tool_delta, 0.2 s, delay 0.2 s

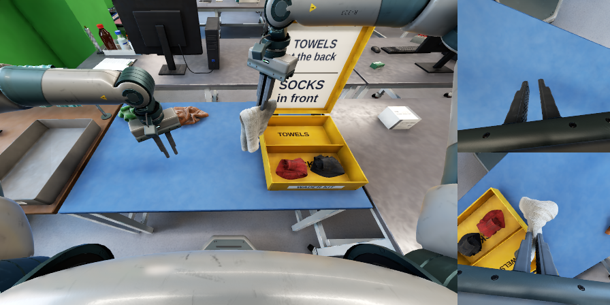R 115 340 446, 0 100 1, -70 -1 71, 9. L -214 460 329, 0 100 0, -87 0 -49, 20. Base. Head 0 54. Camera 652, 0 81 58, 100 0 0

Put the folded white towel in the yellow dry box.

R499499500500500500497 L500499500 B500500500
